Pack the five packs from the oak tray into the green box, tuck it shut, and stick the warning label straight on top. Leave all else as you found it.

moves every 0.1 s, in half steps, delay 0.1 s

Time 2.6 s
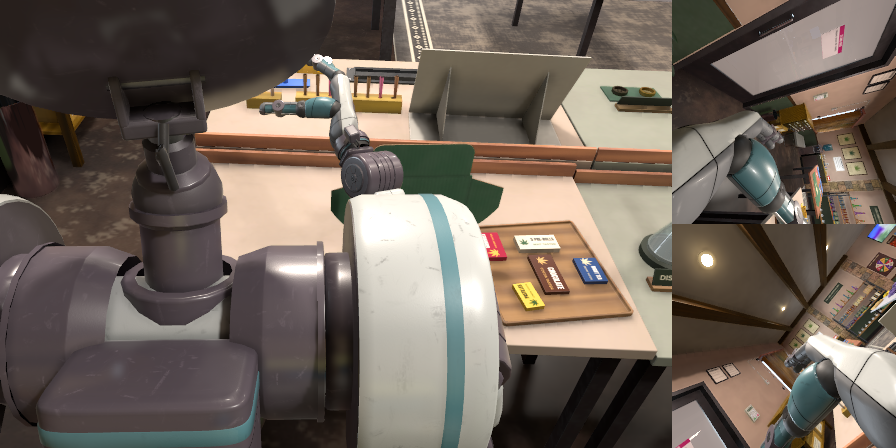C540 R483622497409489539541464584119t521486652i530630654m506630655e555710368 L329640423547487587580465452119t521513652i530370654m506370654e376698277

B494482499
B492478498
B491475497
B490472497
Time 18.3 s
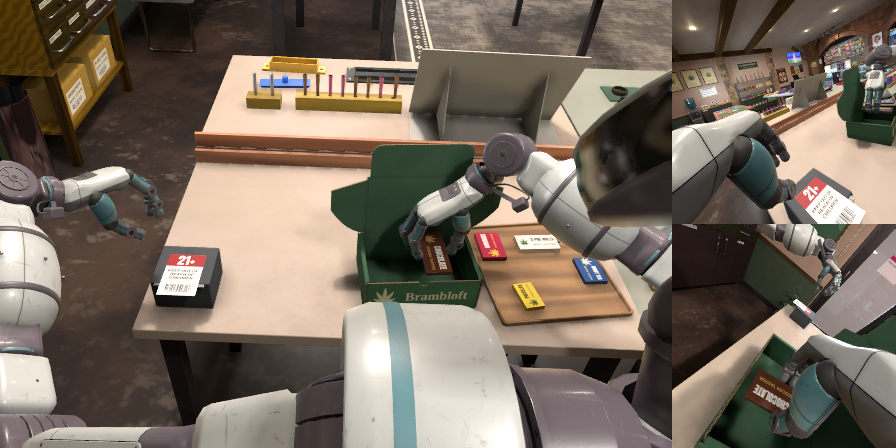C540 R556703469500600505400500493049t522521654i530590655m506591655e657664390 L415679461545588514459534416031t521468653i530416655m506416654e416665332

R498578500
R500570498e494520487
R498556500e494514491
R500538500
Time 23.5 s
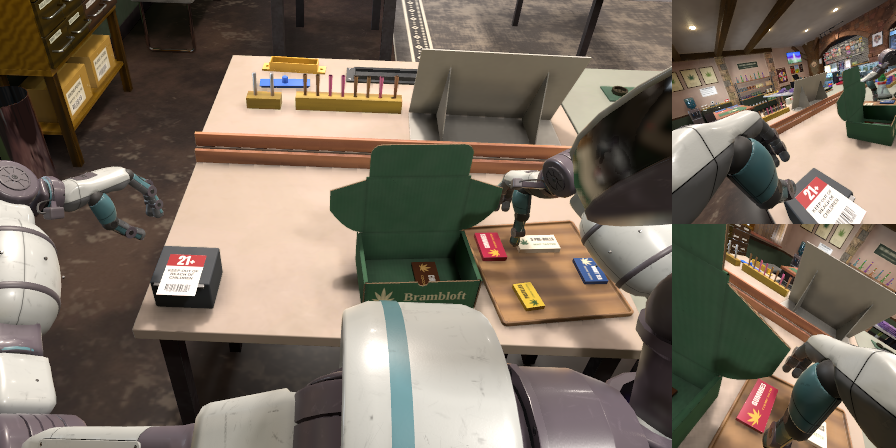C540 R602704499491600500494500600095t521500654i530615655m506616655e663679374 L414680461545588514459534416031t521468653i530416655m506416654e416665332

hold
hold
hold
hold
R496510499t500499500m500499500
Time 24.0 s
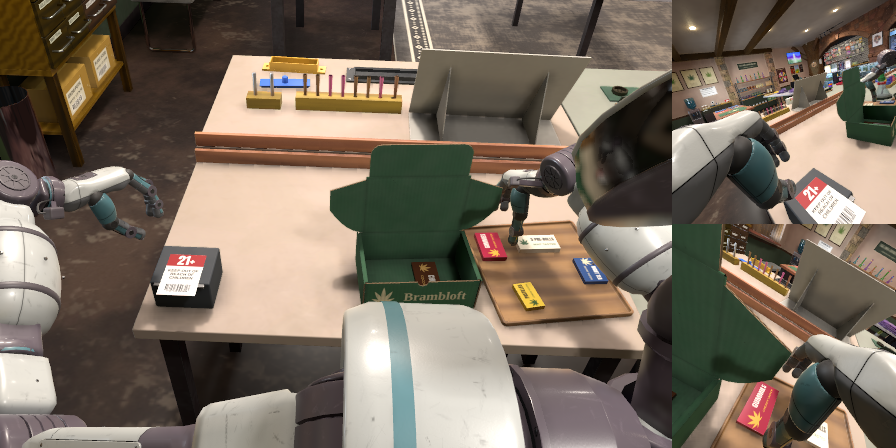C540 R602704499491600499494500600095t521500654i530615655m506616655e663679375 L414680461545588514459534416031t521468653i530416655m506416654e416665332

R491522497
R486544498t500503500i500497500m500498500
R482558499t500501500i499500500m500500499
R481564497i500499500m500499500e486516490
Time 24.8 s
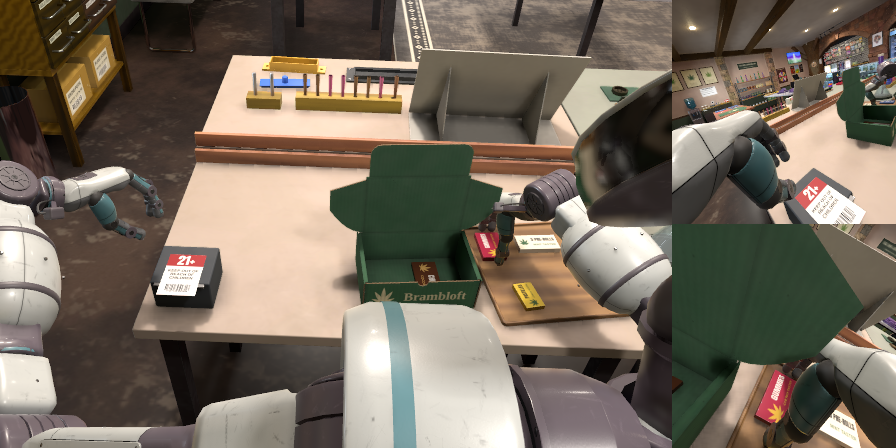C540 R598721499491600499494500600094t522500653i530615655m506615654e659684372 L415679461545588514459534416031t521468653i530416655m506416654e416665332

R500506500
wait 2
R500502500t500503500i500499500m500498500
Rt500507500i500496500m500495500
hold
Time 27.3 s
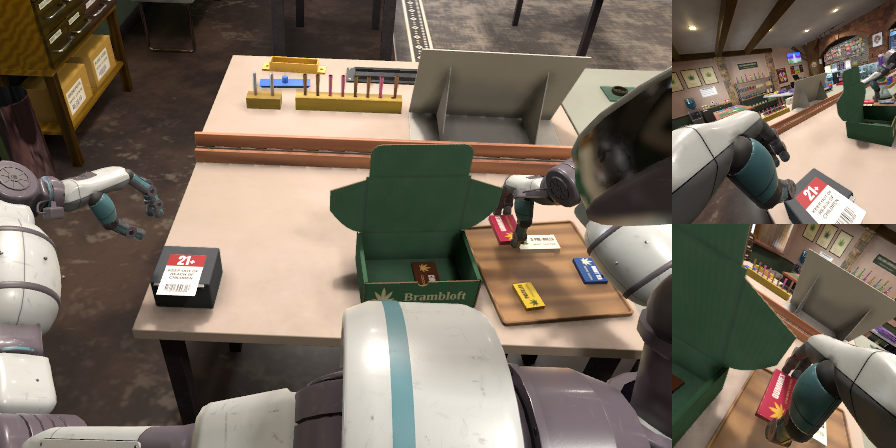C540 R605701492493599507486492599081t521508653i530609654m506610654e671681367 L414680461545588514459534416031t521468653i530416655m506416654e416665332

R529422422519470495500
R518434428517466495500
R505448436515464495500e572472459
R493462446511462494500
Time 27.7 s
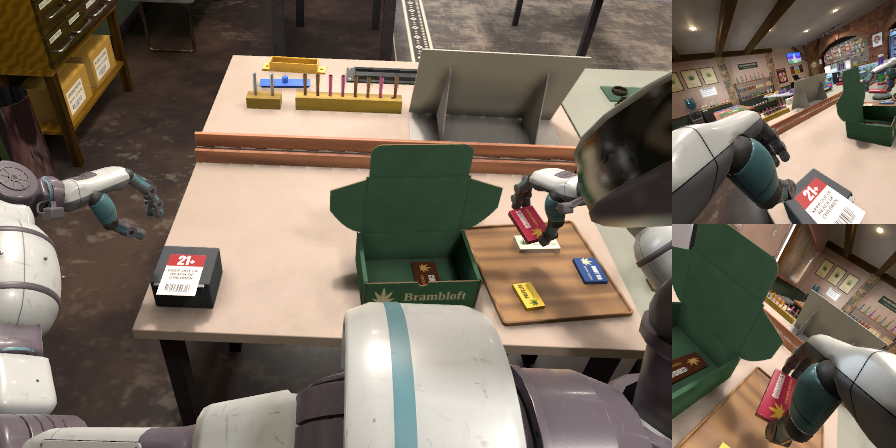C540 R609687478494598519464480591081t521508653i530609654m506610654e687677357 L415679461545588514459534416031t521468653i530416655m506416654e416665332

R485470452509462494500
R476478457509462492500
R471486462507460493500
R468490467506460491500
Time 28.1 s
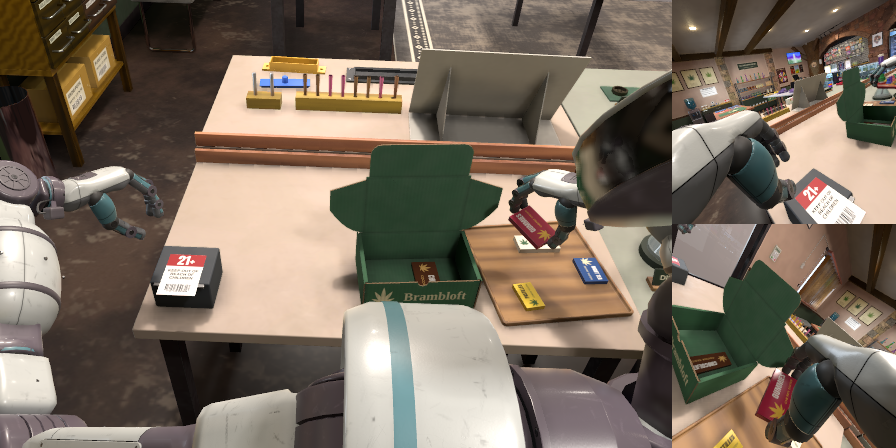C540 R605682469494597525440477577081t522508653i530609654m506610654e694672354 L415679461545588514459534416031t521468653i530416655m506416654e416665332

R464494470505460491500
R460500470505462491500
R457502475503462491500
R453504478503460491500
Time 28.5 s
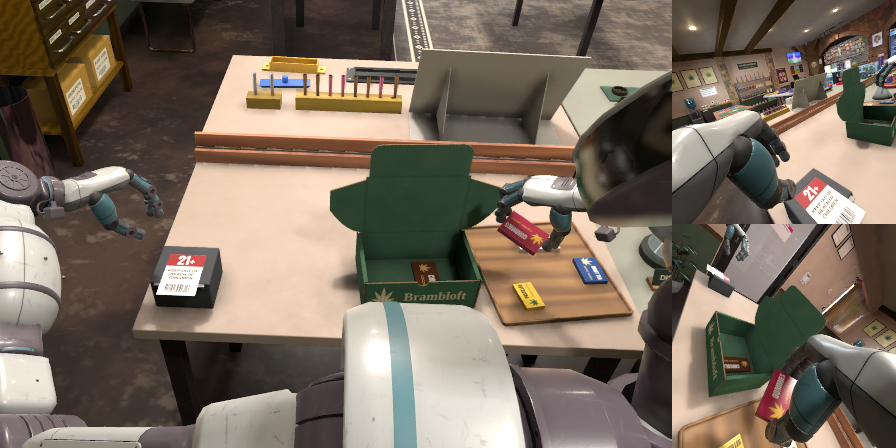C540 R598681464494596527421479557081t522508653i530609654m506610654e696669356 L415679461545588514459534416031t521468653i530416655m506416654e416665332

R450506482501460492500
R447510487498460490500
R442512492496462490500
R435516499492462491500
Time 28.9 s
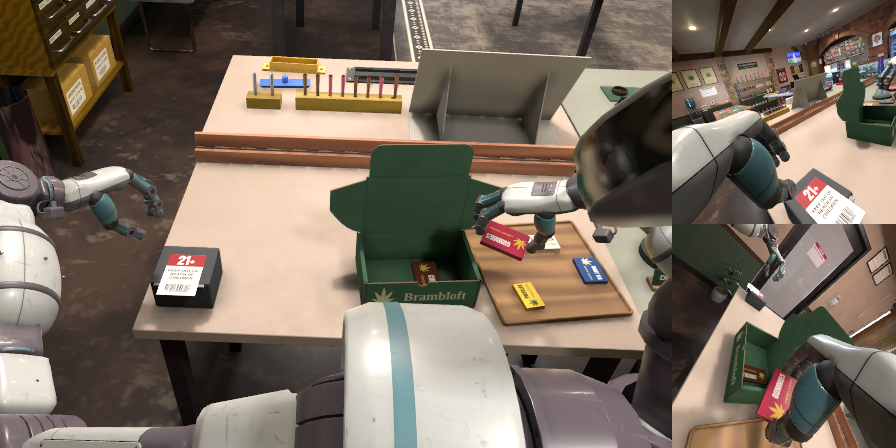C540 R587683461494597525407485533081t522508653i530609654m506610654e691667364 L415679461545588514459534416031t521468653i530416655m506416654e416665332

R428522507490464490500
R420528516486464490500
R413536527482466491500
R411540534480470491500
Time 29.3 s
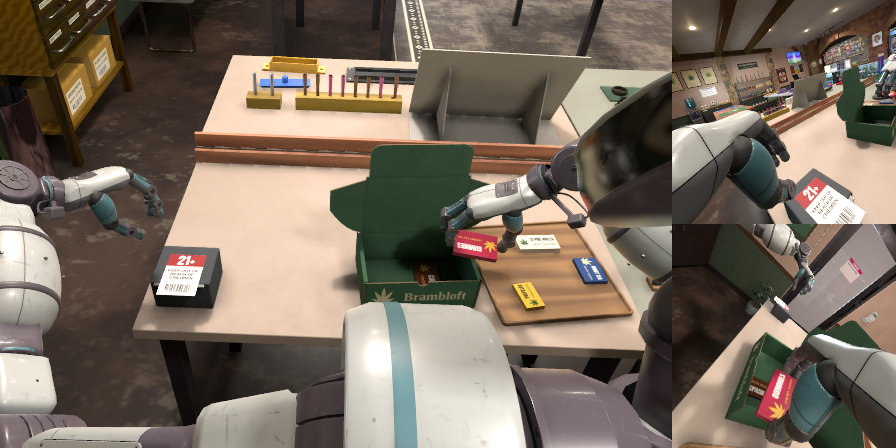C540 R571689463495599515401494509081t522508653i530609654m506610654e676666378 L415679461545588514459534416031t521468653i530416655m506416654e416665332

R415540537480476489500
R432532530484480491500
R455520520489488494500
R477510510495494497500
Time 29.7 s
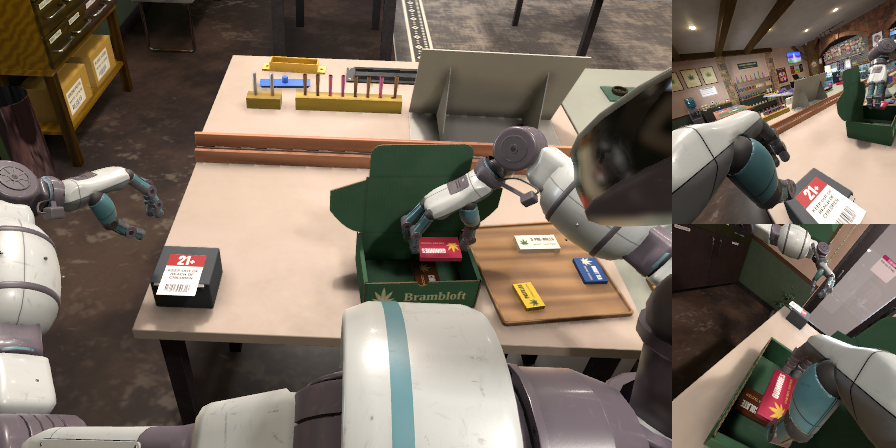C540 R557696468500600503400500494081t522508653i530609654m506610654e657663391 L414680461545588514459534416031t521468653i530416655m506416654e416665332

R491504506498498500500
hold
hold
R500500500
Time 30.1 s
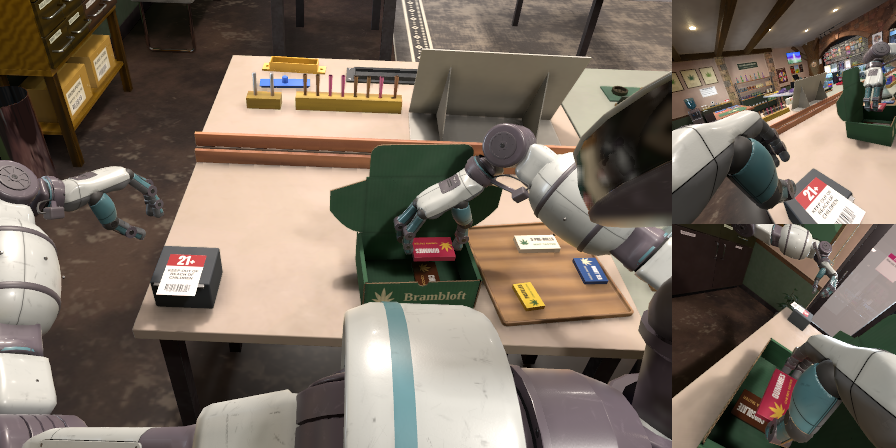C540 R556696469499600502400500493081t522508653i530609654m506610654e655663392 L415679461545588514459534416031t521468653i530416655m506416654e416665332

hold
hold
R497508496500502500500
R495518495500504500500
R495540495500504500500
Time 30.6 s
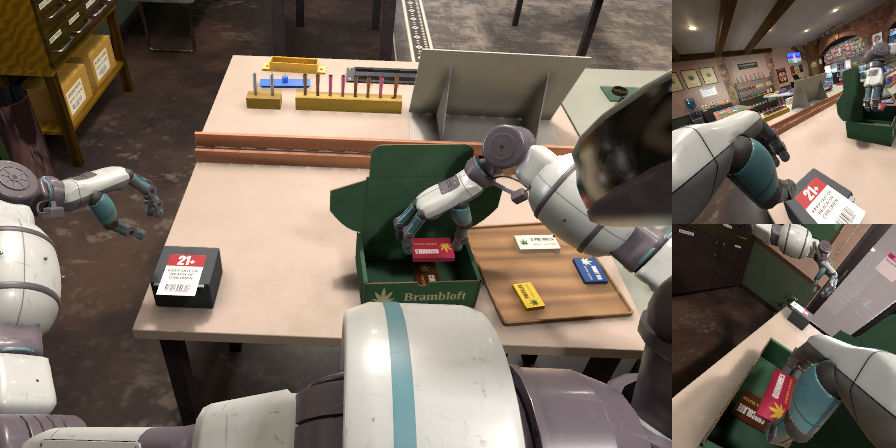C540 R555698469500600502400500495081t522508653i530609654m506610654e655664391 L415679461545588514459534416031t521468653i530416655m506416654e416665332

R498554498
R500570498
R500570500
R500562500
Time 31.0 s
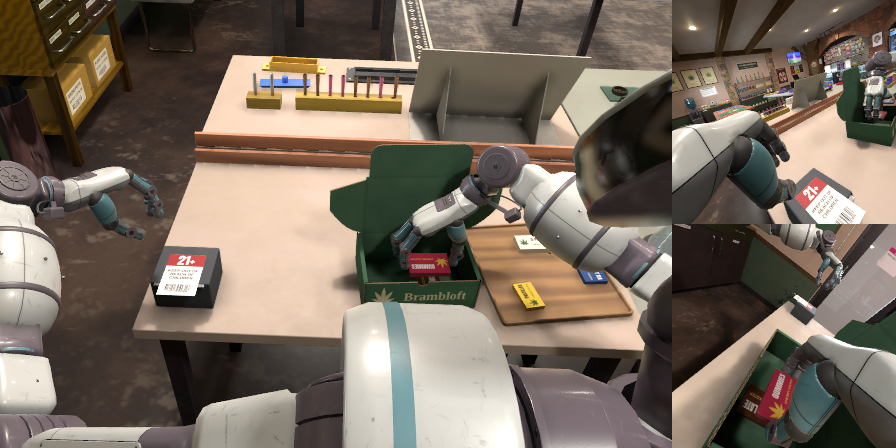C540 R555710468500600502400500496081t522508653i530609654m506610654e654669388 L415680461545588514459534416031t521468653i530416655m506416654e416665332

R502548498
R500530500
R500520500
R500510500
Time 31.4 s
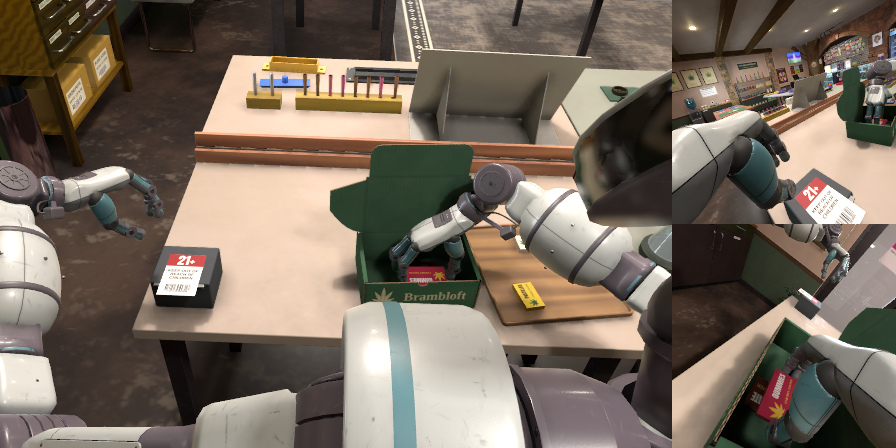C540 R555718468499600502400499496081t522508653i530609654m506610654e653671387 L415679461545588514459534416031t521468653i530416655m506416654e416665332

R500504498
hold
hold
hold
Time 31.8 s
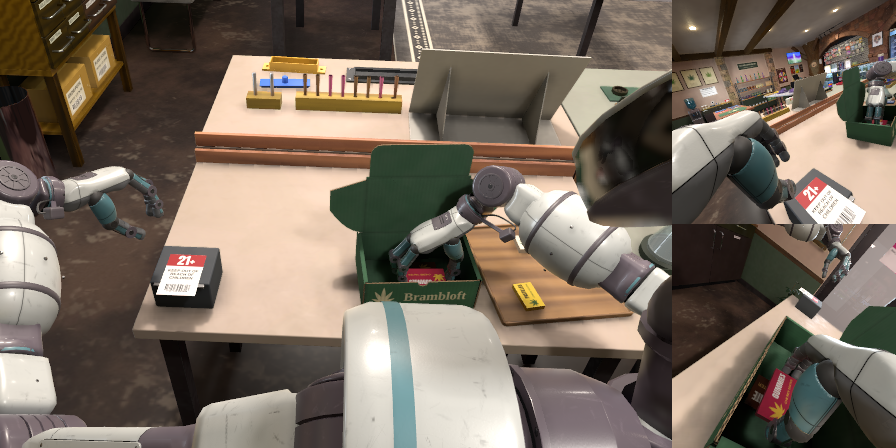C540 R555718468499600502400500496081t522508653i530609654m506610654e653672386 L415679461545588514459534416031t521468653i530416655m506416654e416665332

R500502500t501506500i499496500m500498500
Rt499500500i500499500m500499500
R500504500t500499500i500501500m500501500
hold
Rt500499500i500501500m500502500
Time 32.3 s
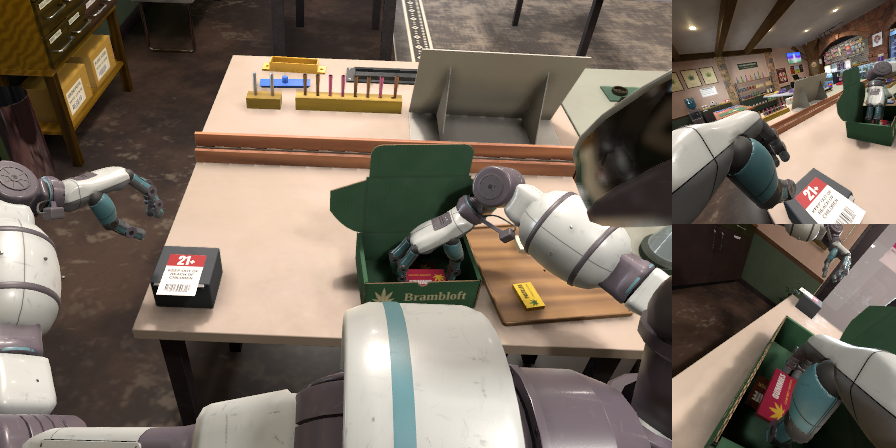C540 R555719468499600502400500496084t521506653i530610654m506611655e653672386 L415680461545588514459534416031t521468653i530416655m506416654e416665332

R500498500i500501500
R500494500t500497500i500504500m500504500
R500490500t500497500m500502500
R500480500
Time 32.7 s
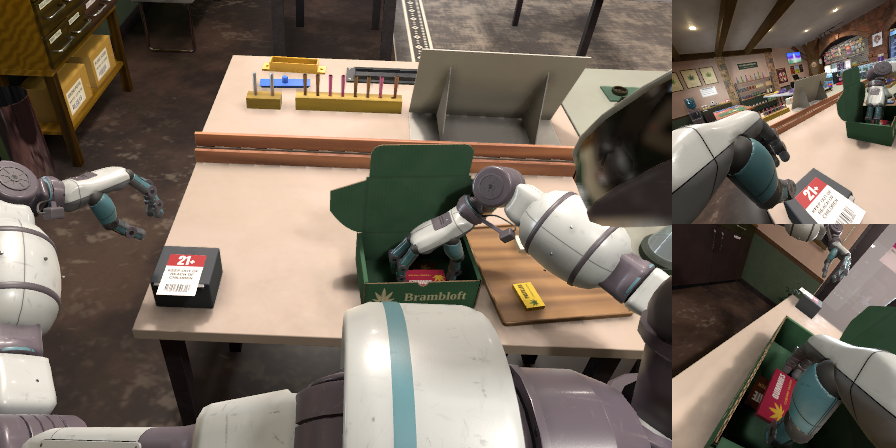C540 R555718468499600502400500496090t521504653i530614654m506614655e653671386 L415680461545588514459534416031t521468653i530416655m506416654e416665332

R500468500e508484509
R500444502i500499500e511474514
R502422502500502500500
R517410503502506500500
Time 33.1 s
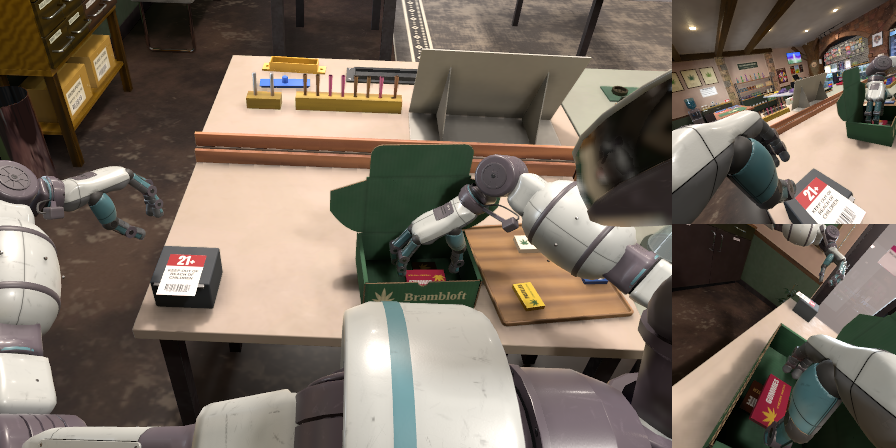C540 R555707468499600502400500496091t521503653i530614654m506614655e655667389 L415679461545588514459534416031t521468653i530416655m506416654e416664332

R539418503504512501500
R572448506509522505500
R601484507511530506500
R619508507513536506500
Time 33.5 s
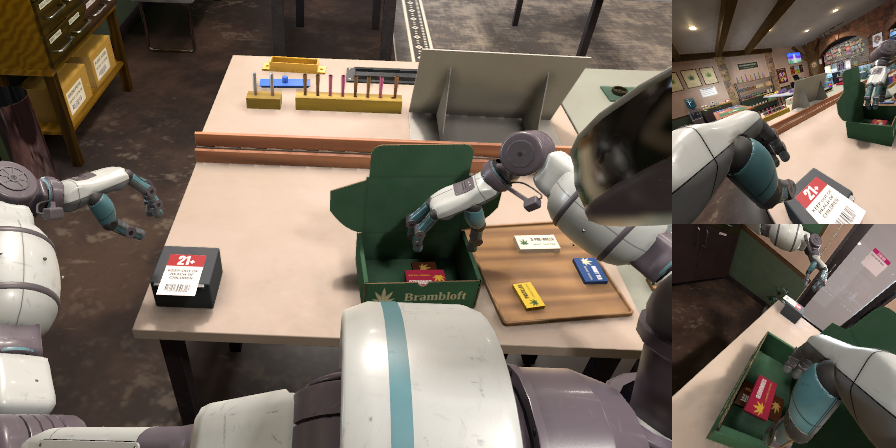C540 R568696470498600508401498510091t521503653i530614654m506614655e668665384 L414680461545588514459534416031t521468653i530416655m506416654e416665332

R621510509515536505500
R617508510515536505500
R615508508515536505500
R615508508515536505500e581500421
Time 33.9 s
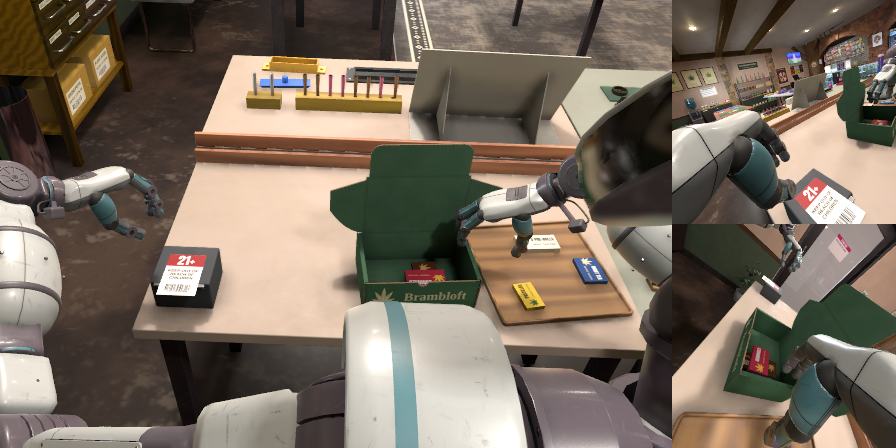C540 R592698472497598518406491534091t521503653i530614654m506614655e685668368 L415679461545588514459534416031t521468653i530416655m506416654e416665332

R615510508515536505500
R607510510513536504500
R597510509509536505500
R585508509503538504500
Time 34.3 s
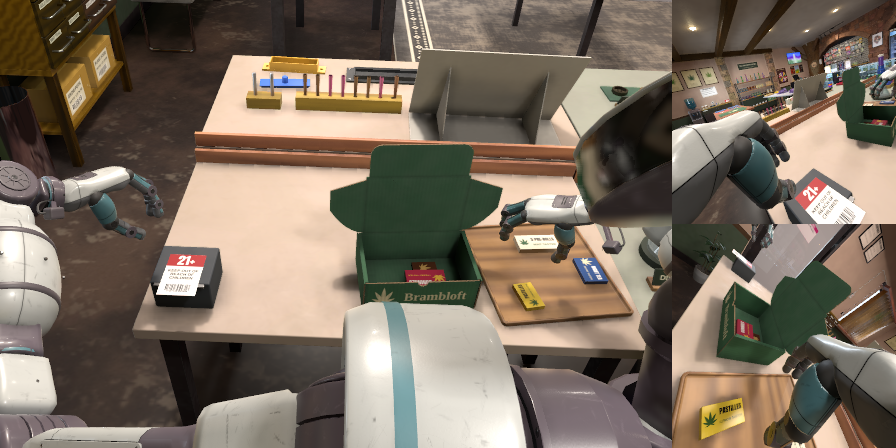C540 R614699474500596527419484556091t521503653i530614654m506614655e698668354 L415679461545588514459534416031t521468653i530416655m506416654e416665332

R575508509499538504500
R565506511497538505500
R561508512495538505500
R555508511492538503500
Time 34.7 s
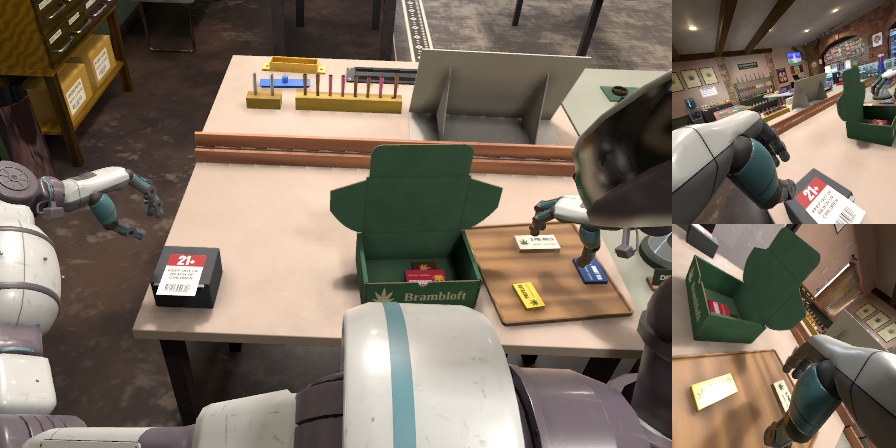C540 R628701476503597524437483576091t521503653i530614654m506614655e701669347 L414679461545588514459534416031t521468653i530416655m506416654e416665332

R548508510490538504500
R544508510489538504500
R543508511487538506500
R539508511487536506500
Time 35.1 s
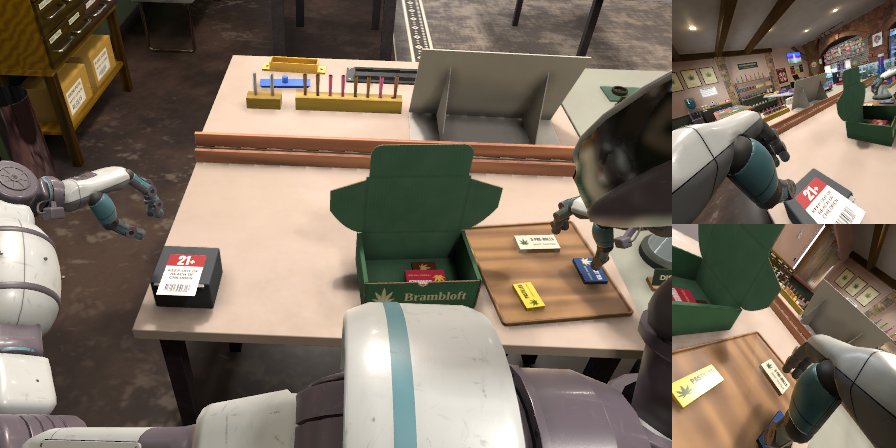C540 R638703478504599515460487591091t521503653i530614654m506614655e700671347 L414679461545588514459534416031t521468653i530416655m506416654e416665332

R536506510487536504500
R534506510485536505500
R534506510485534507500
R528506507489528504500
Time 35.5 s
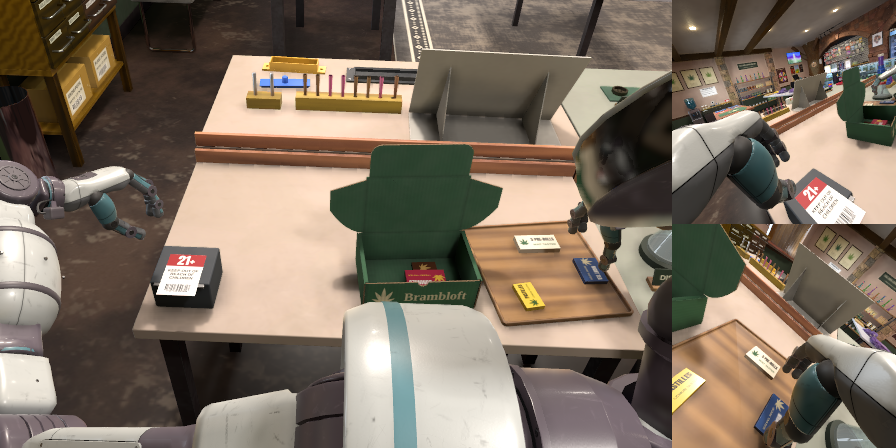C540 R645704479501600504484496599091t521503653i530614654m506614655e697672349 L414679461545588514459534416031t521468653i530416655m506416654e416665332

R521504506492520501500
R511502502496512501500
R504500501
hold
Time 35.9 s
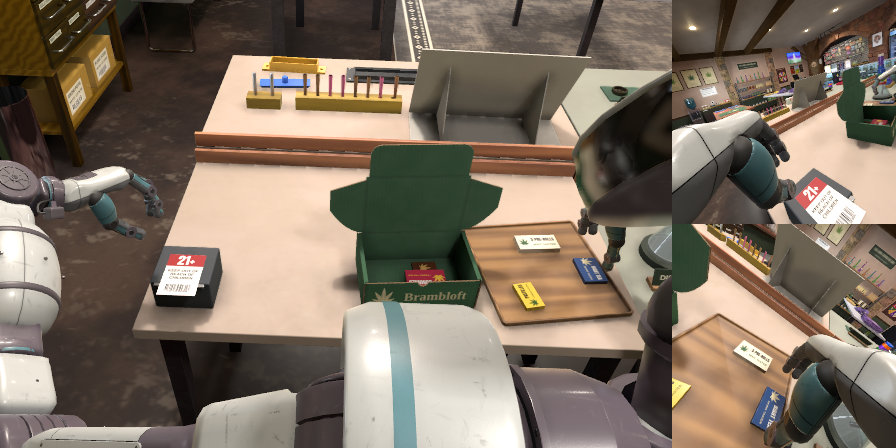C540 R648705480500600500494500600091t521503653i530614654m506614655e696673350 L415679461545588514459534416031t521468653i530416655m506416654e416665332

hold
R502510502500500500500t500503500i500496500m500497500
R504526501500502500500i500497500m500499500
R506548499500504500500t500507501i500495501m500498500
R508564499500506500500t500502500i500499500m500498500
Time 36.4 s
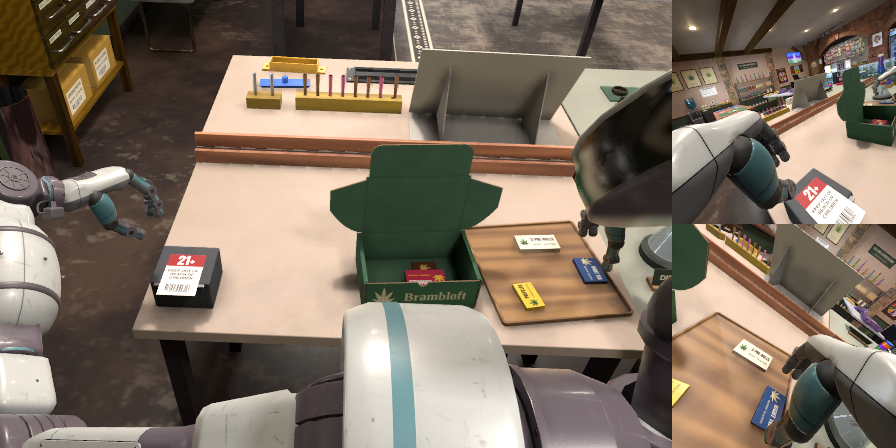C540 R648708480500600500495500600086t521505653i530611654m506612655e695674349 L415679461545588514459534416031t521468653i530416655m506416654e416665332

R506562499t500503500i500497500
R502548502t500498500i500501500
R500532502
R500526498t500498500
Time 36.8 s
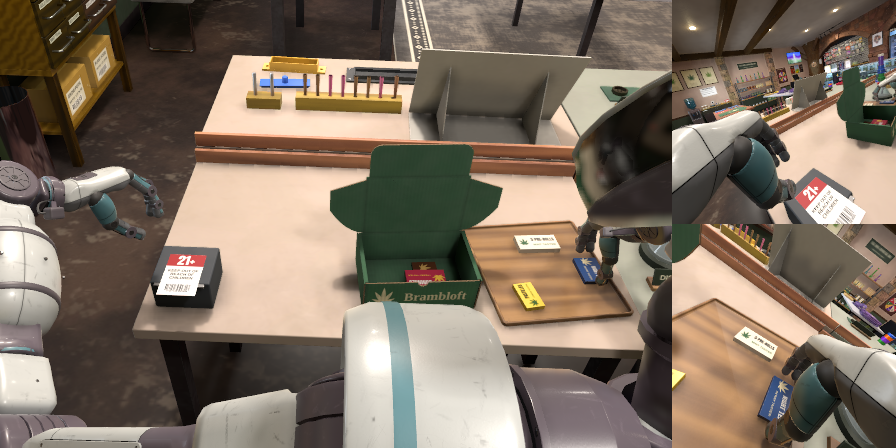C540 R649719480500600500497500600082t521507654i530609655m506610655e693677348 L415679461545588514459534416031t521468653i530416655m506416654e416665332

R500514498
R500506500
hold
hold
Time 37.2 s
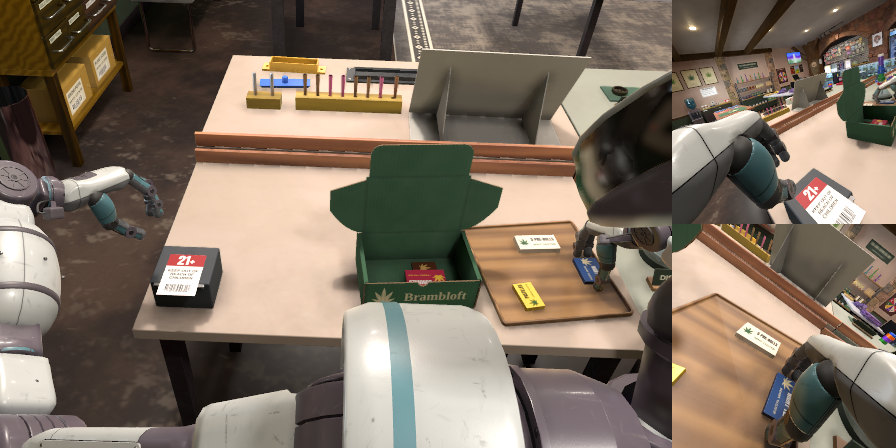C540 R649721480500600501497499600084t521506654i530610655m506610654e693678347 L414679461545588514459534416031t521468653i530416655m506416654e416665332

Rt500502500i500498500m500496500
R502502500t500504500i500496500m500495500
hold
Rt500504500i500496500m500495500
Rt500504500i500496500m500495500
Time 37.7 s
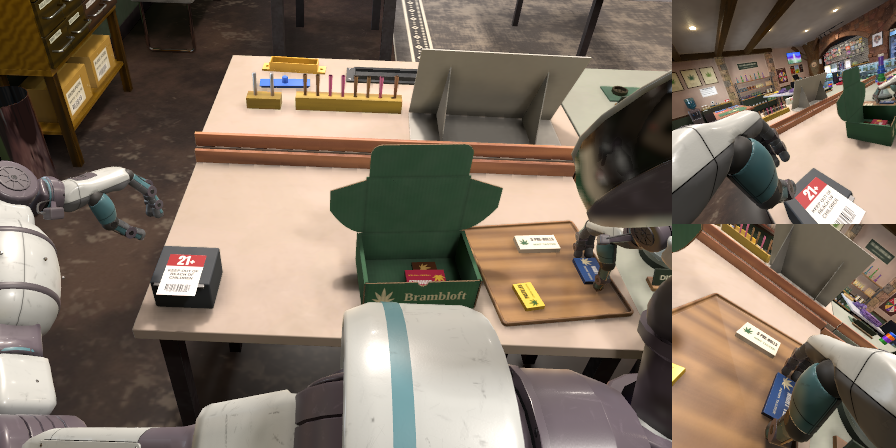C540 R649721480500600500497500600078t521508653i530607655m506606654e693678347 L414680461545588514459534416031t521468653i530416655m506416654e416665332

Ri500496500m500495500
Rt500504500i500496500m500495500
R500502500t500499500i500495500m500501500
Rm500501500
Ri500495500
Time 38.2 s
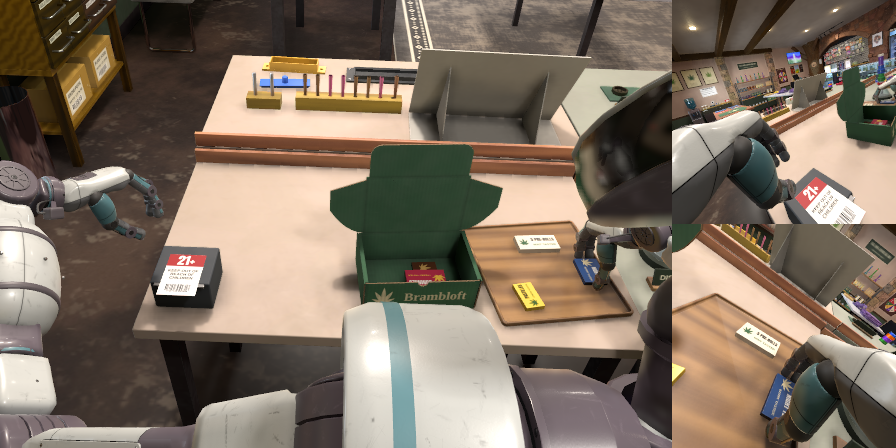C540 R649721480500600501497499600074t521508653i530602655m506603654e693678347 L415679461545588514459534416031t521468653i530416655m506416654e416665332

hold
Ri500500499
Rt500505500i500498500m500499500
Rt500509500i500496500m500497500
Rt501512500i500494500m500496500
Ri500493500
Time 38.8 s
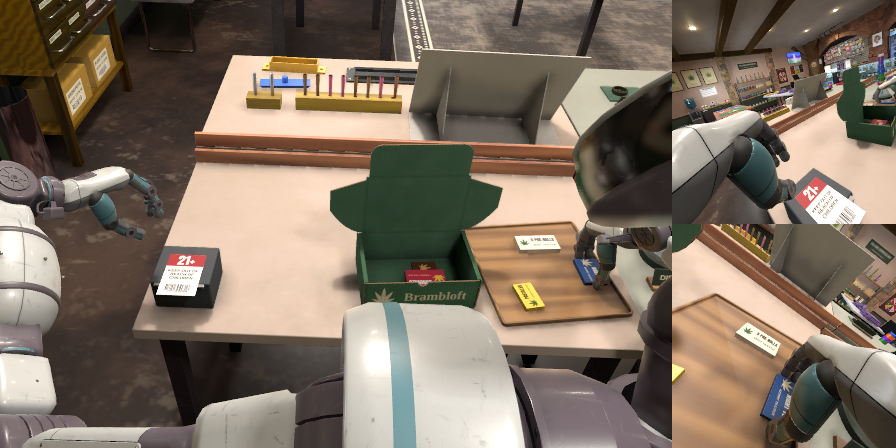C540 R649721480500600501497499600070t521511653i530601655m506602655e693678347 L414679461545588514459534416031t521468653i530416655m506416654e416665332

Rt501511499i500492499m500495499
hold
Ri500492499
Rt500511500i500492500
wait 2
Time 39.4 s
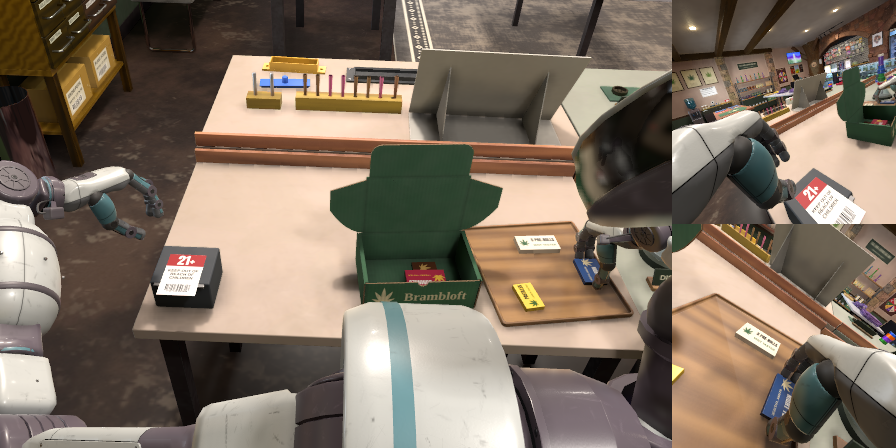C540 R649721480500600500497500600069t521511653i530600654m506601654e693678347 L414679461545588514459534416031t521468653i530416655m506416654e416665332

hold
hold
R500494500
R500486500
R500468502e510484508
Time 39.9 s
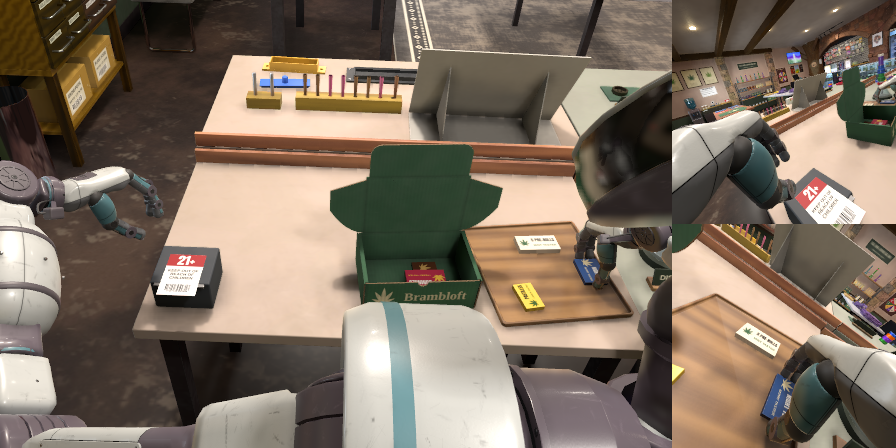C540 R649720480500600500497500600069t521511653i530600655m506601654e693678347 L415680461545588514459534416031t521468653i530416655m506416654e416665332

R498452500500498500500
R484438499504490497500
R466440494508478497500
R452450492511470496500
